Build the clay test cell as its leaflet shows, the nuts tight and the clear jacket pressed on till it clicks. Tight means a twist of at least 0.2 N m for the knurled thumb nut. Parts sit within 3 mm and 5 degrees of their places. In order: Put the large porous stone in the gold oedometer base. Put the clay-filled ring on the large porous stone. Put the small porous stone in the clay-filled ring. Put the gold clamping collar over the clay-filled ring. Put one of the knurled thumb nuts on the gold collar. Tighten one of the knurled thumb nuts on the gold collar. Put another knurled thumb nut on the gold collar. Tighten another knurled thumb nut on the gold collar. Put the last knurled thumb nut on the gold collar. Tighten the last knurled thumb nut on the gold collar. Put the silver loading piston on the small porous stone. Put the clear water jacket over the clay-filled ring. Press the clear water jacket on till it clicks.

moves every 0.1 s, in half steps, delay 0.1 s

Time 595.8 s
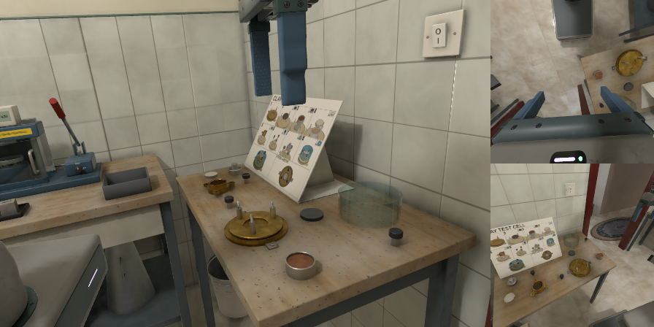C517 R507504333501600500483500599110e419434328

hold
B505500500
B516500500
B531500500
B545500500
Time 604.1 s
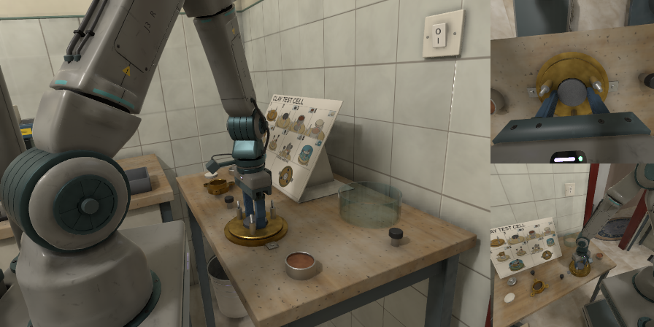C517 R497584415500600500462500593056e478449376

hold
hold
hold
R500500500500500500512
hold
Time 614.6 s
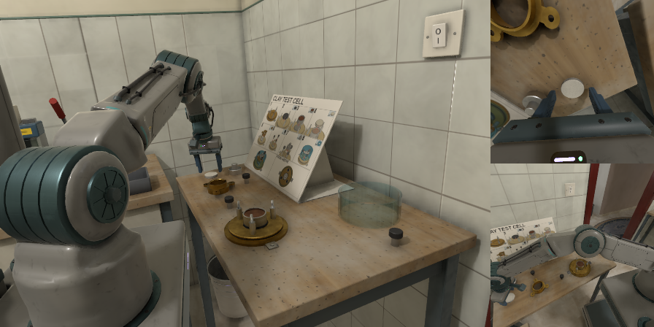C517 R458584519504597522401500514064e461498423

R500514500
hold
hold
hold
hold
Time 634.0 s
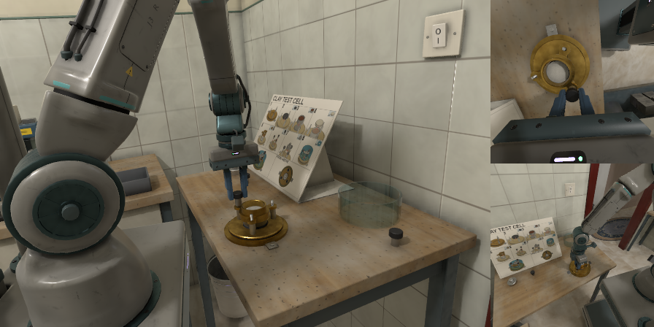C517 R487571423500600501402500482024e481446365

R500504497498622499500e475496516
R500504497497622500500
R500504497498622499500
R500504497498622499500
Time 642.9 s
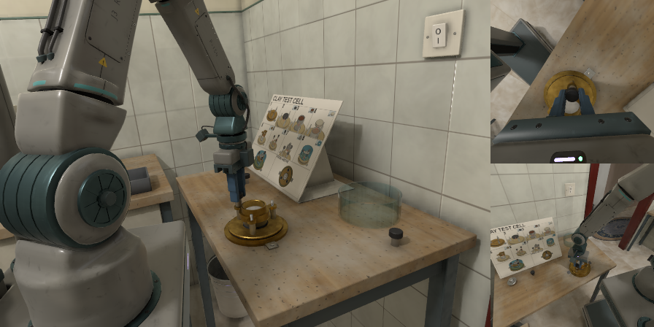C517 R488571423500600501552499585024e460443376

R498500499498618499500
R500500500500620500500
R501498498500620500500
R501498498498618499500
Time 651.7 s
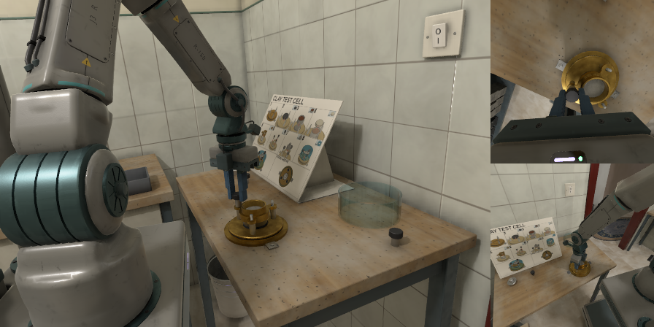C517 R487572423500600500583500444024e446446383

R501498498500500500509
R501498498
hold
R500500500500490500500
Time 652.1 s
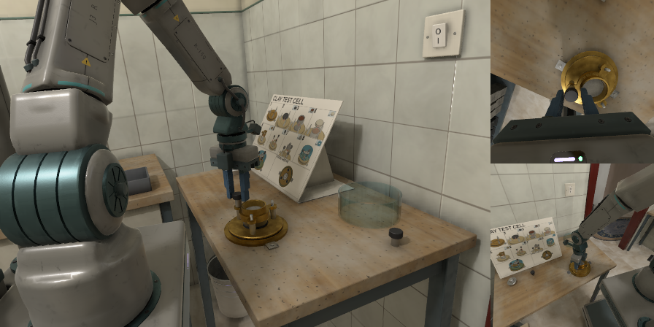C517 R487571422500600500583500444033e446446383

R500500500500452500500
R500500500500408500500
R501500498500386500500
R500500500500382500500
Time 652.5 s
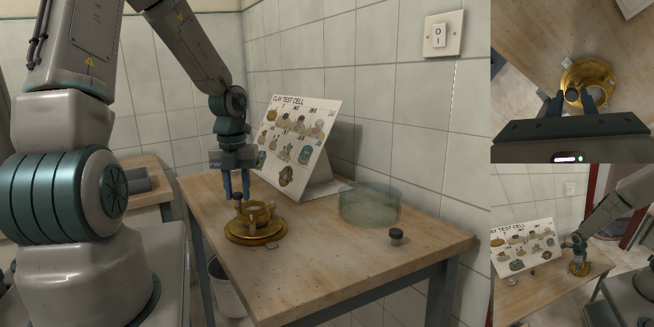C517 R487571423500600500599500485033e449445382

R500500500500382500500
R500500500500380503500
R498500499500380503500
R500500500502382501500
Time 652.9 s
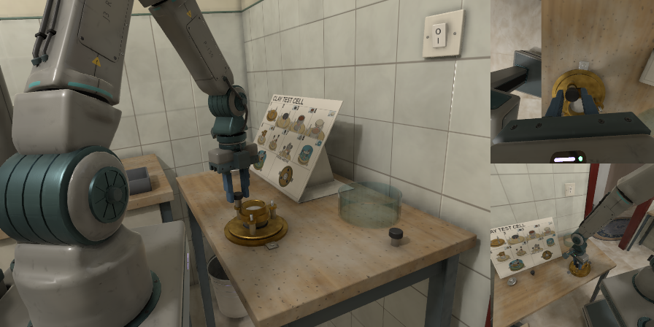C517 R487571423500600500576500565033e455444378

R498500499500382500500
R500500500500382500500
R500500500499382502500
R501500498499382502500
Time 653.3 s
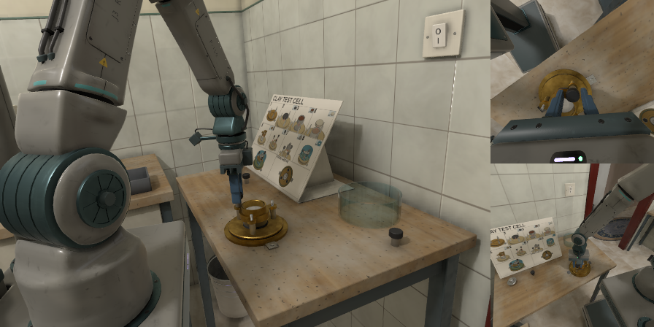C517 R487571423500600500500500600033e461443375

R500500500499380502500
R498500499502380501500
R500500500502382501500
R501500498500382500500
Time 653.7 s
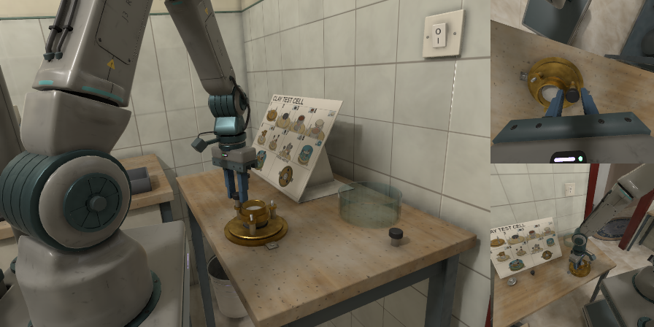C517 R487571422500600500423500564033e467444372

R500500500499382502500
R498500499499382502500
R500498500502382501500
R500500500502380501500e524504489
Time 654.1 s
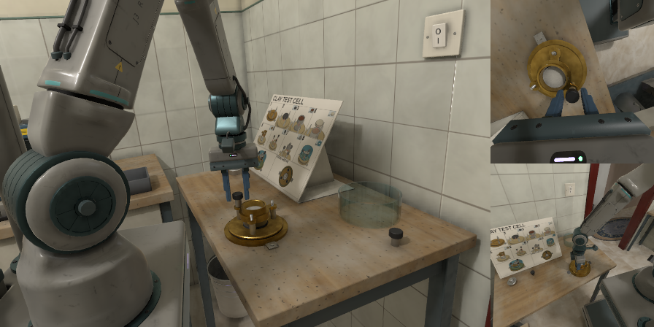C517 R487571422500600500401500484033e473444369

R500500500500380500500
R500500500500382500500
R500500500500382500500
R500500500500382503500
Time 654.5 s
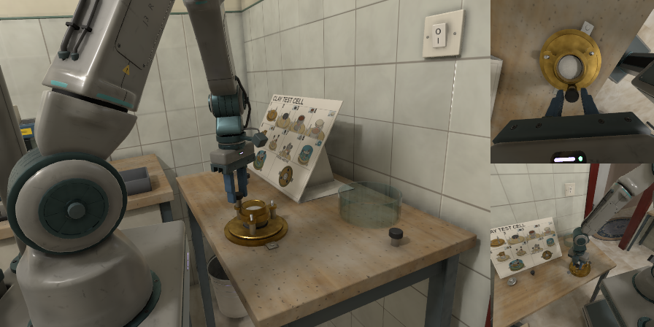C517 R487571423500600500448500415033e479445367

R500500500500382503500
R501500498500382500500
R498500499500380500500
R497500500502380501500
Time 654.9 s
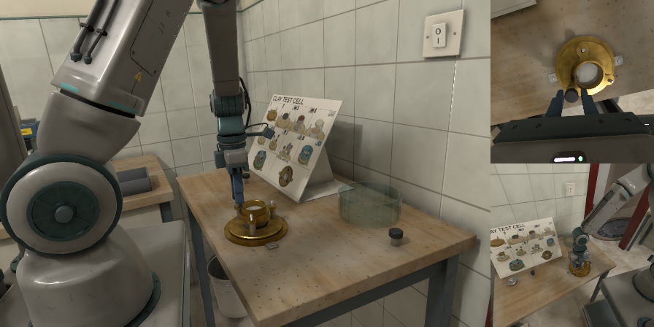C517 R487571422500600500531500405033e487448363

R500500500502382501500
R501500498502390501500
R500500500500430500500
R500500500500472500500
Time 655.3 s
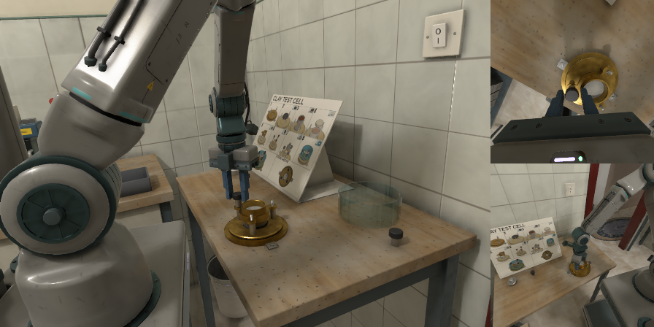C517 R487571422500600500590500457033e496452359

hold
hold
R500500500500502500467
hold
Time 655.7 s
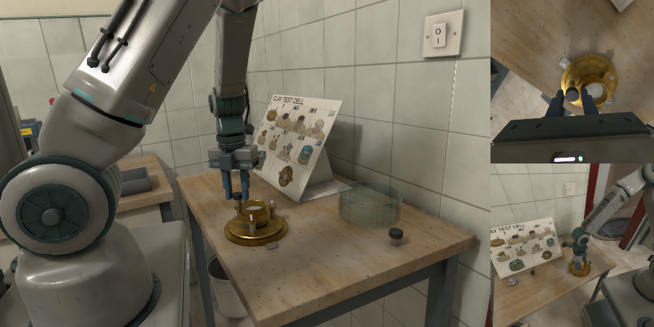C517 R487571422500600500593500462033e497453358

hold
hold
R500500500500508500500
R500500500500550500500
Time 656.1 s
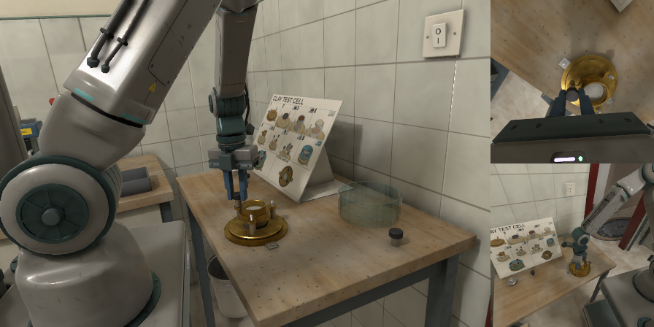C517 R487571422500600500592500461024e497453359

R500500500500594500500
R500500500500618500500
R501500498498622499500
R501500498498624499500
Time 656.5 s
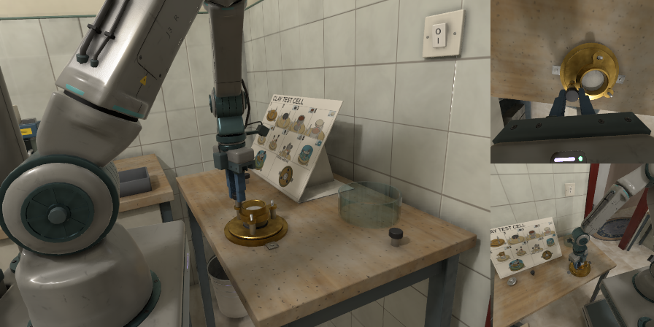C517 R487571423500600500548500412024e491450361

R501500498498624499500
R502500497498624499500
R502500497498622499500
R502500497498622499500
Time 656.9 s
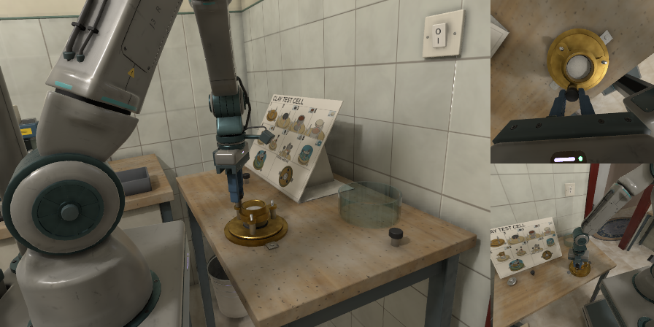C517 R487571423500600501461501408024e482446365

R502500497498624499500
R501500496497624500500
R501500496497622500500
R501500496497622500500
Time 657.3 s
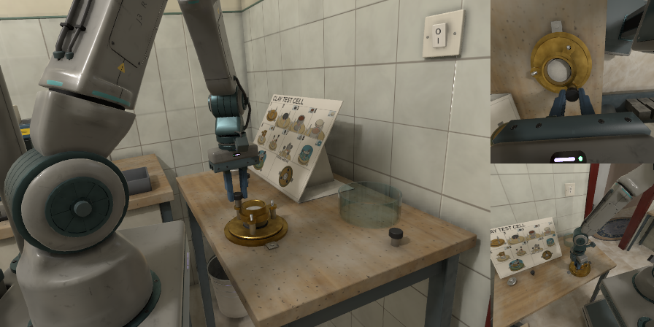C517 R487571423500600501404500472024e475444368

R501500496497624500500
R499500494497624500500
R499500494497622500500
R499500494497622500500
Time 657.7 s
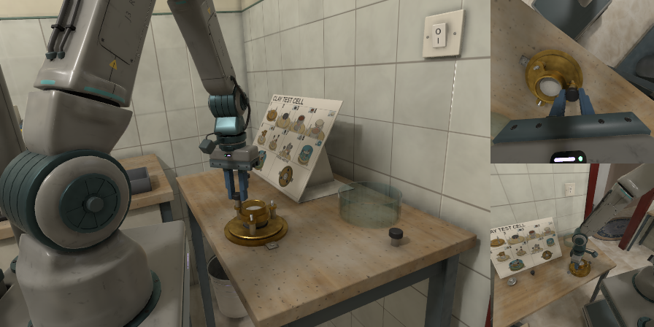C517 R487572423500600501418500558024e469444371

R499500494497622500500
R499500494497624500500
R498500496497624500500
R498500496497622500500
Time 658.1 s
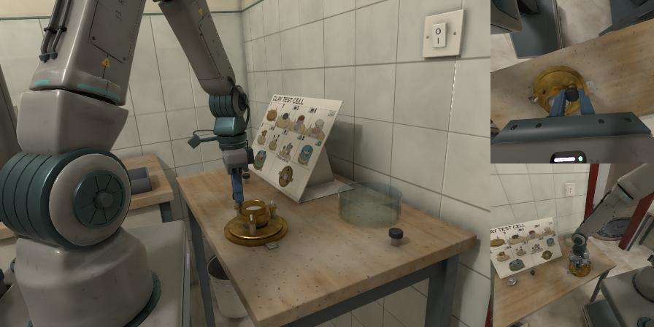C517 R488572423500600501494499600024e463443374

R500500497497622500500
R500500497497622500500
R500500497498624499500
R500498497498624499500
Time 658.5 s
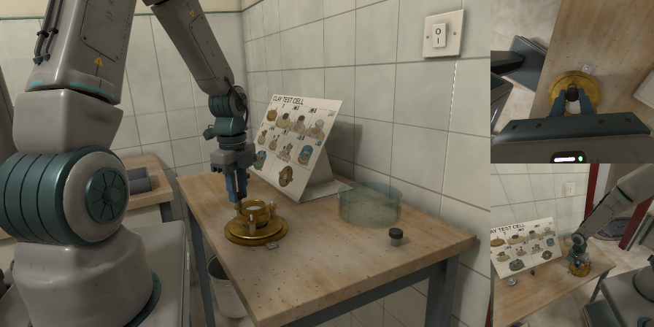C517 R487572423500600501574499568024e457444377

R501498498500622500500
R501498498500622500500
R501498498498620499500
R503498500498600499500
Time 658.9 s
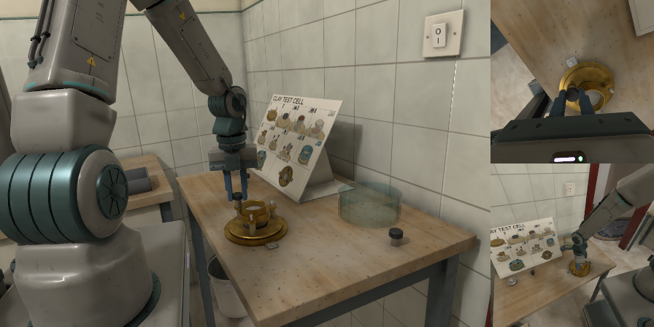C517 R487572423500600500599500486024e451445381

R502498501500574500500e468508518
R503498500501542498500
hold
hold
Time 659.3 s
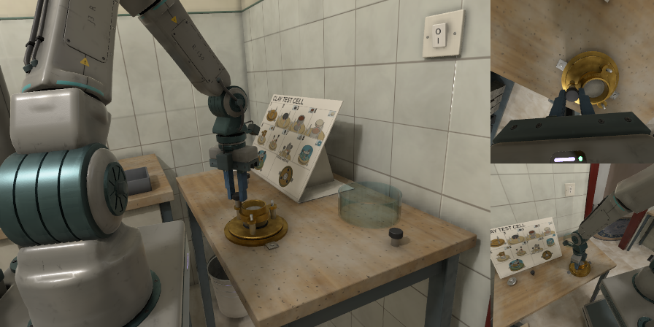C517 R487572423500600500584500445024e445446384

hold
R503500500500502500513
hold
hold
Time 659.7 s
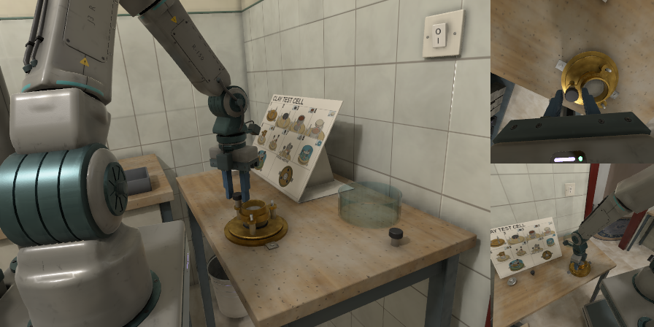C517 R487572423500600500583500445037e445446384

hold
R500486500500498500500
R502464504500494500500
R501454518500476500500
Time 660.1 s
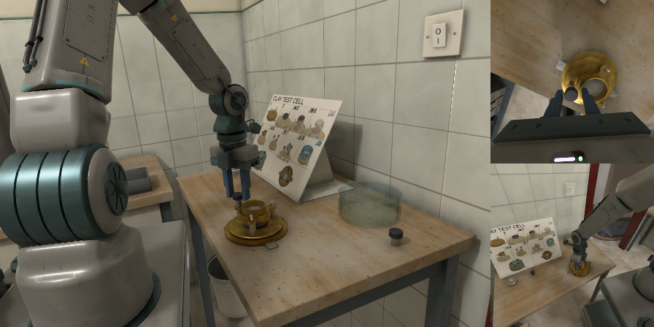C517 R488570423500600500584500445037e445446383

R503466538500448500500
R505484558500420500500
R505500573499400502500
R505508583500390500500
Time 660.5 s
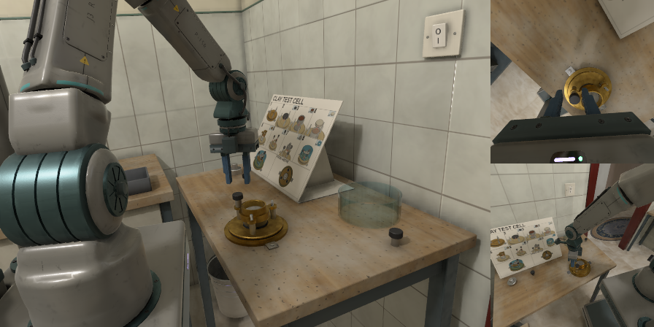C517 R488564432500600500599500485037e445445382

R506512586500386500500
R504512585500384500500
R504512585502384501500
R504512585500384503500
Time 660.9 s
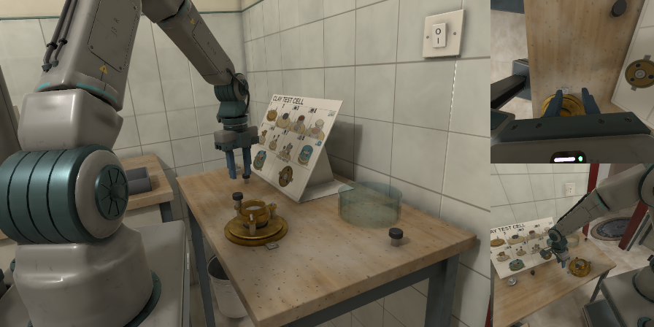C517 R489566450501600500577500563037e452451390

R505512586500384503500
R504512585502384501500
R504512585502384501500
R504512585502384501500
